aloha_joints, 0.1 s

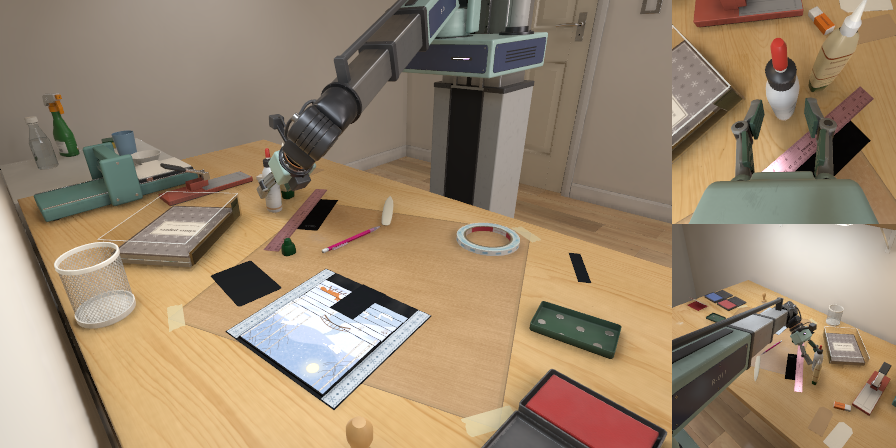R joints -20 72 149 151 -44 -96 -60, 714 76 58, -6 -76 -65, -100 8 0, 53. Torso joints 702. Camera 1151 822 382, -56 -70 -44, -76 64 -5
[-0.353, 1.254, 0.149, 0.151, -0.770, -1.671, -1.052, 0.55, 0.702]

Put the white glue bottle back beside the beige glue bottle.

[-0.417, 1.298, 0.144, 0.145, -0.749, -1.687, -1.100, 0.55, 0.702]
